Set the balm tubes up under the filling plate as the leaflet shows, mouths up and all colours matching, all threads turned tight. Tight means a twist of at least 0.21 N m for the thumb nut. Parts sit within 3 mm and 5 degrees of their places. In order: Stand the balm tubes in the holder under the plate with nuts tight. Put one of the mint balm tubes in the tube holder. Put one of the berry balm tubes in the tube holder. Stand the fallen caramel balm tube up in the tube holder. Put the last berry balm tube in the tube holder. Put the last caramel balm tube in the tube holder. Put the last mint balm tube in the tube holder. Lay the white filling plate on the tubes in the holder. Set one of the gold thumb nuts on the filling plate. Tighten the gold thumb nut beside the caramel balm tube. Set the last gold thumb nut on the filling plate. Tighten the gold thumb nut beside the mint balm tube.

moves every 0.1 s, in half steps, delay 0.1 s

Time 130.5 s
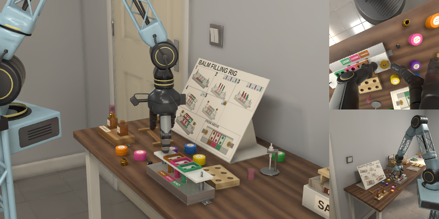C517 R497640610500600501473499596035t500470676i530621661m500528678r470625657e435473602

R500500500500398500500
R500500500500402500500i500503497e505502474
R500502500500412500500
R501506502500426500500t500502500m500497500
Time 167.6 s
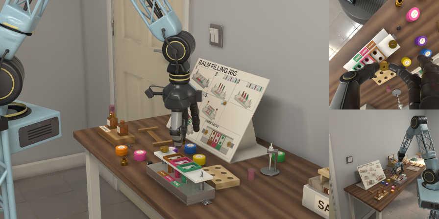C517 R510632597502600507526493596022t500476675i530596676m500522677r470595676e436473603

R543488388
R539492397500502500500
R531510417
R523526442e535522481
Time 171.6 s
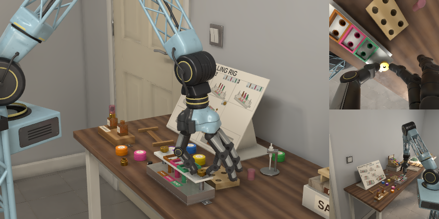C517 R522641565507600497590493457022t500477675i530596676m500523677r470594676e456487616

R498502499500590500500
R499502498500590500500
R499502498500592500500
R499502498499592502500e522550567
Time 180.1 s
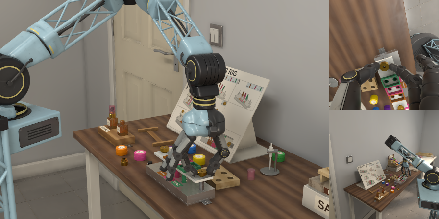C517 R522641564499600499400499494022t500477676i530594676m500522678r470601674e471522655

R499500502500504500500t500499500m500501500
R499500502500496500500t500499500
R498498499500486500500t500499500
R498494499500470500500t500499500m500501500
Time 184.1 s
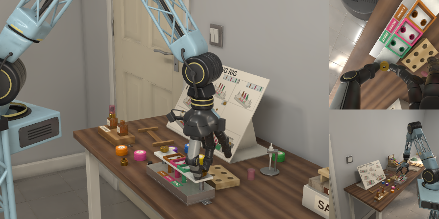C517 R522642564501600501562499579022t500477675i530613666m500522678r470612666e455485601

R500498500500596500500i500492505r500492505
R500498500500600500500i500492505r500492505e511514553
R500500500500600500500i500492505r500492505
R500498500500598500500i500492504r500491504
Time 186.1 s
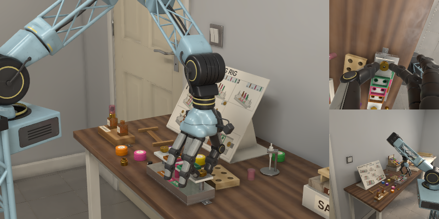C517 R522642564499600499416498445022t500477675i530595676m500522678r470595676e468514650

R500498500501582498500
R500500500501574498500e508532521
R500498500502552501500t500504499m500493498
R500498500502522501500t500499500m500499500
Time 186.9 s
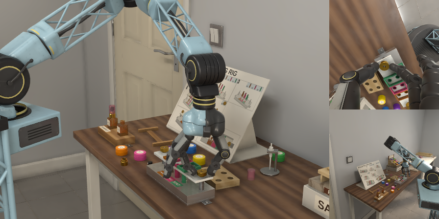C517 R522641565499600500400499501026t500475676i530595676m500524678r470595676e471522655

R498492499498448499500t500496500m500504500e491478489
R500494500498428499500e488470484
R499494502500416500500i500505497m500502500r500505497
R499496498500412500500t500498500i500516492m500501500r500517491
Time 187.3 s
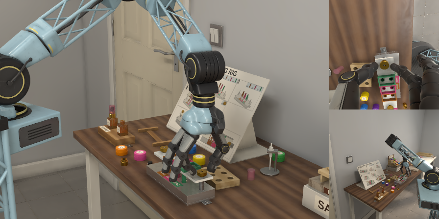C517 R522640565499600499408499460032t500472676i530595676m500527678r470595676e469518653

R500498500500410500500i500517490r500520488e488462471
R499500502498410501500i500519488r500516490
R499500502498412499500i500514489r500512491
R498500499500412500500i500510492r500509494
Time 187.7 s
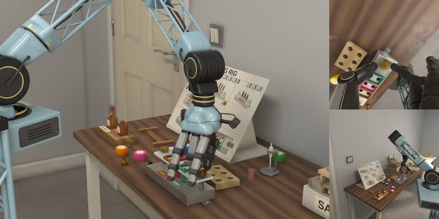C517 R522640565500600498454498411034t500470676i530616664m500528678r470615664e466509646

R499498498500410500500i500506495r500507495
R500498500500408500500r500504497e485464458
R500498500500406500500
R500500500498408499500
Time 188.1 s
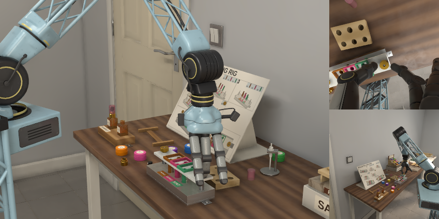C517 R522640565501600499521499402034t500470676i530625657m500528678r470624657e463500637

R499498498498408499500
R498498499500406500500
R500498500499404502500e487472450
R501500498499404502500
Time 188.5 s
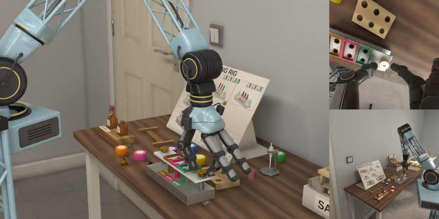C517 R522640564501600499585498448034t500470676i530625657m500528678r470624657e459491623

R498500499500404500500
R499498498500404500500e487478450
R499498498500404500500
R500500500500404500500
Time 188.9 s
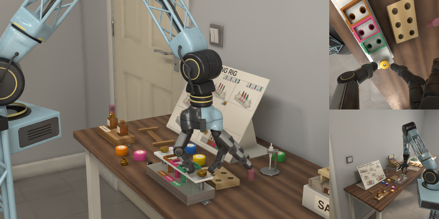C517 R522640564502600500600499509034t500470676i530625657m500528678r470624657e457488614

R501500498500402500500
R500498500500400500500e490488455
R500502500500406500500
R500506500500416500500t500501500m500499500
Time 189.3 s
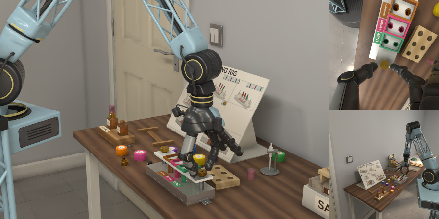C517 R522640564501600501567499574034t500470676i530625657m500528678r470624657e455484604

R501508498500436500500t500504500m500495500
R500508500500460500500t500505500m500494500
R500504500500480500500t500505500m500494500
Rt500505500m500500499
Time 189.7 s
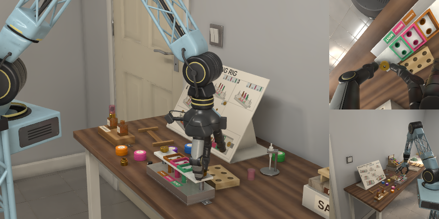C517 R522641564501600501530499596026t500474676i530625657m500524679r470624657e454484597

Rt500502500m500498499
Rt500502499i500498501m500492498
Rt500505498i500494505m500486496r500496504
R500500500500512500500t500507497i500493506m500484495r500491507
R498502499500530500500i500492506r500491507
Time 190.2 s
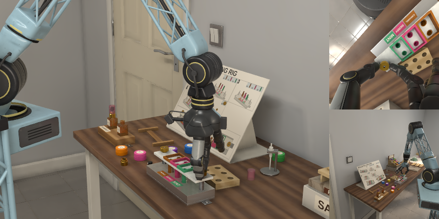C517 R522641564501600501529499596024t500476676i530622659m500523678r470624658e454484596

R498500499500554500500t500508497i500492506r500492506
R500500500500574500500t500507498i500492506r500492505
R500500500500588500500i500492505r500492505e511512549
R500500500500596500500i500492505r500492505
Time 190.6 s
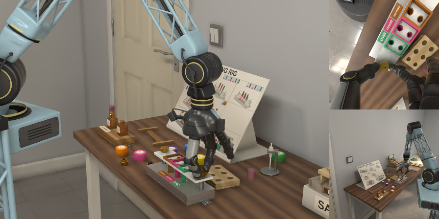C517 R522642564501600501562499578022t500477675i530612667m500523678r470612667e455485601

R500500500500600500500i500492505r500492505
R498500499500600500500i500492505r500492505
R498500499500598500500i500493504r500492504
R500500500500598500500e513522556
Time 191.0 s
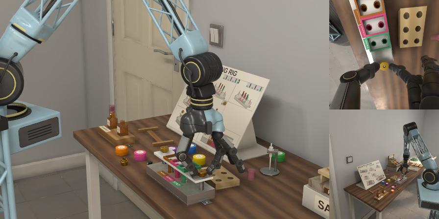C517 R522641564502600500600498506023t500476675i530601674m500522678r470601673e458488614

R500500500500596500500
R500500500500594500500i500498501r500497501
R500500500500594500500e515530556
R500502500500594500500
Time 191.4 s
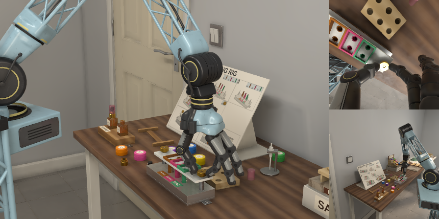C517 R522641564501600499579498438022t500476676i530598675m500522678r470596676e461494626

R499502502500594500500
R500500500500592500500
R500500500500590500500e514538550
R500500500500590500500
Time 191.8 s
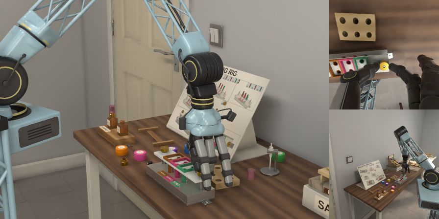C517 R522641564501600498528498404022t500476676i530597676m500522678r470595676e463499634

R500500500501592498500
R500502500501592498500e514542544
R500502500500590500500
R502500501500588500500
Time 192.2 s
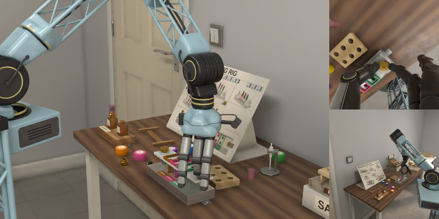C517 R522641564500600499460499408022t500476676i530597676m500521678r470595676e466508644

R500500500500588500500
R500500500502588501500e513542533
R500502500502588501500
R500502500500582500500
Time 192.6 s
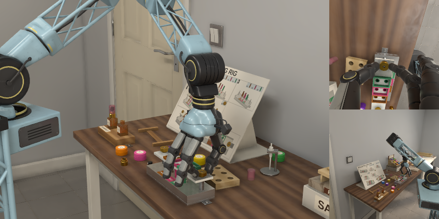C517 R522641564499600499412499453022t500476676i530597676m500522678r470595676e469517652

R500500500500572500500
R500500500500552500500t500504499m500493498e506524516
R500500500500524500500t500501500m500499500
R500500500500504500500t500499500m500501500
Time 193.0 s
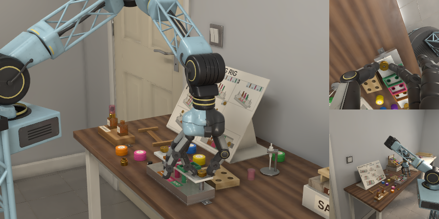C517 R522641564499600500400499506023t500476676i530597676m500522678r470595676e471524657

R500500500500496500500
R500498500500484500500t500499500m500500499
R500494500500468500500t500498500m500501500
R500492500500448500500t500495500i500502499m500505500r500502499e491476487
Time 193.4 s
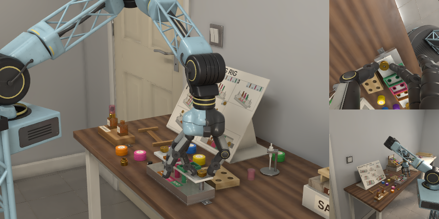C517 R522641565499600500400499501026t500474676i530597676m500524678r470595676e471523656

R500492500500428500500t500496500i500514492r500515492e489468482
R499494502500416500500i500520487m500503500r500520489e486460475
R498496499500410500500i500519487r500519488
R498500499500410500500i500514490r500514490
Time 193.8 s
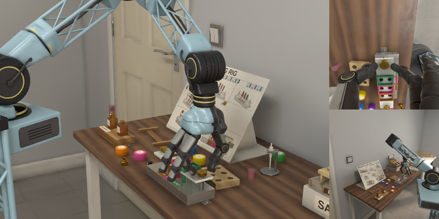C517 R522640565499600499416499446034t500470676i530612667m500528678r470611667e468514650

R500500500498410499500i500508493r500510492e486462469
R500498500498410499500i500504496r500507495
R498498501498410499500i500503497r500504497
R498498499500412500500i500503497e487462461
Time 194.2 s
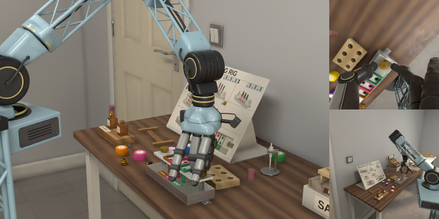C517 R522640565500600498462498408035t500470676i530620661m500528678r470623659e465507644

R500500500499412502500i500503497
R502500501499410502500i500503497
R500500500500408500500i500503497
R499498498500406500500i500507494
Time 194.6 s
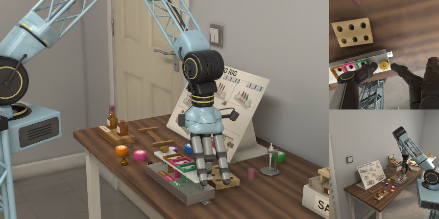C517 R522640565500600498528498404035t500470676i530618663m500528678r470625657e463499635

R498498499500406500500i500507494e485470452
R500498500500408500500i500505496
R498500499500406500500i500503497
R501500498500404500500
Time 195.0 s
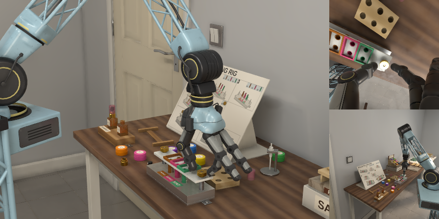C517 R522640565501600499589498454035t500470676i530623658m500528678r470625657e459490621

R500498500500404500500
R500498500500404500500e488480455
R498498499500404500500
R501500498500404500500
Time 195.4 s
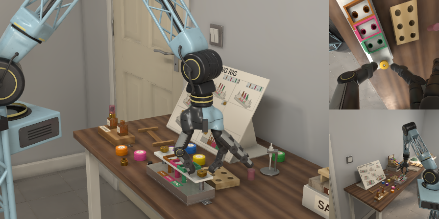C517 R522640564502600500599498516035t500470676i530625657m500528678r470625657e456487613

R501500498500402500500
R498502499500406500500
R500504500500414500500
R500506500500430500500t500504500m500496500e500498473
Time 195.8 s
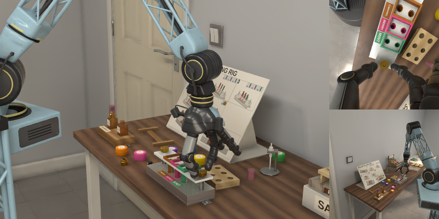C517 R522640564501600501563499578035t500470676i530625657m500528678r470625657e454484602

R500508500500452500500t500505500m500494500
R500508500500474500500t500505500
R501502498500490500500t500505500m500494500
R500500500t500501500m500498500
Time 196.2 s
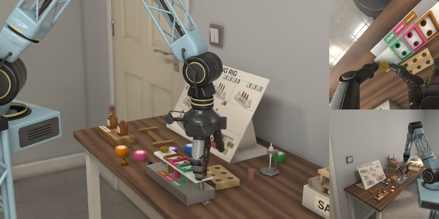C517 R522642564501600501527499596026t500475676i530625657m500524679r470625657e455484597

Rt500503499i500498502m500493498r500499501
Rt500506498i500493506m500489496r500495504
R498500499500508500500t500508497i500493506m500486495r500491507
R498500499500524500500i500492506r500492506
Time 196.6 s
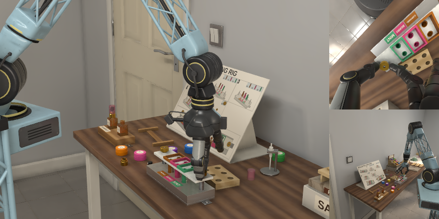C517 R522642564501600501528499596023t500476676i530621660m500523678r470621660e455484597

R498498499500546500500t500508497i500492506m500485495r500492506
R500498500500570500500i500492506r500492505
R500498500500586500500i500492505r500492505
R500498500500596500500i500492505r500492505
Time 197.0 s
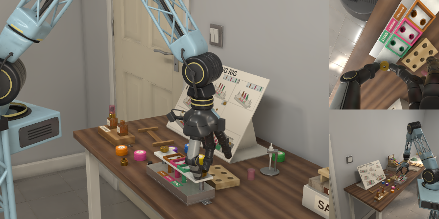C517 R522642564501600501557498582022t500477675i530613666m500522678r470612667e455485601

R498500499500598500500i500492505r500492505e511514555
R500500500500598500500i500492505r500492505
R499498502500598500500i500492504r500492504
R500498500500596500500
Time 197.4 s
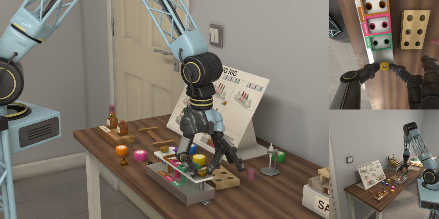C517 R522642564502600500597498523022t500477675i530603673m500522678r470602673e458487612

R500500500500596500500
R500500500500596500500i500496501m500486495r500497501e512526558
R500498500500596500500
R499498502500596500500
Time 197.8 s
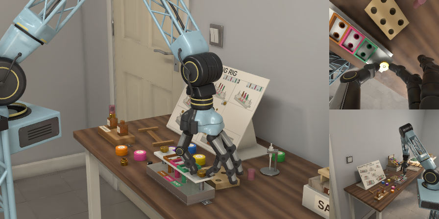C517 R522642564501600499583498444022t500476675i530595676m500522678r470596676e461494626

R500500500500594500500e513532554
R500500500500592500500
R500498500500592500500
R500498500501592498500e513538550
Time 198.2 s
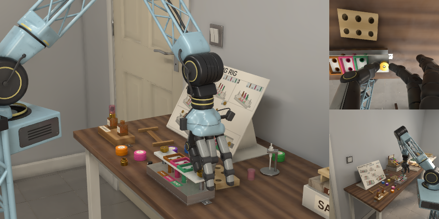C517 R522642565501600498535498406022t500476675i530594676m500522678r470595676e463499634

R500500500500592500500
R499500502500590500500
R500500500500588500500
R499498502500588500500e513540539
